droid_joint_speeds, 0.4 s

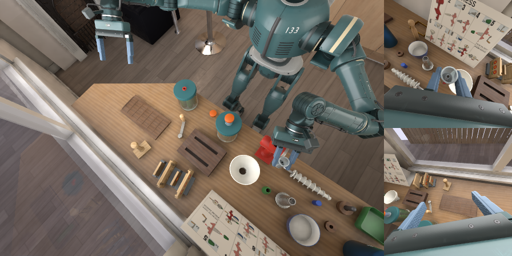R joints 108 53 -67 63 -87 84 -12, 613 -386 402, 64 29 -71, 41 -91 -1, 110. L joints 76 49 -51 111 -134 104 62, 551 295 263, 66 25 -71, 36 -93 0, 32. Torso joints 407. Base. Camera 754 185 885, -18 -32 -93, -63 77 -14

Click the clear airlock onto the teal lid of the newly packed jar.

[0.00, 0.00, 0.00, 0.00, 0.00, 0.00, 0.00, 0.00, 0.20, -0.40, -0.26, 0.09, 0.11, -0.01, 0.10, 0.75, 0.001, 0.000, 0.000, 0.000]
